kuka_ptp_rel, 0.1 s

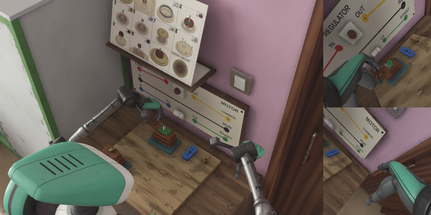R joints -11 118 22 115 91 -51 43, 506 -307 273, 0 0 -100, 100 0 0, 96, tips 15 -12 123, 21 106 124, 4 106 125, -13 107 122, -28 104 102. L joints 59 26 -35 88 45 -81 7, 617 125 171, 0 0 -100, -90 44 0, 25, tips 16 -27 124, 23 -66 124, 7 -68 125, -10 -43 56, -22 -42 51. Torso joints 254. Base. Camera -306 -464 1385, 60 35 -72, 48 -88 -3

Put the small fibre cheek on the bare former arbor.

L: PTP_REL {A1 1.02, A2 -2.03, A3 -1.14, A4 -1.35, A5 -3.42, A6 -0.78, A7 4.60}
L: GRIP(10.3)
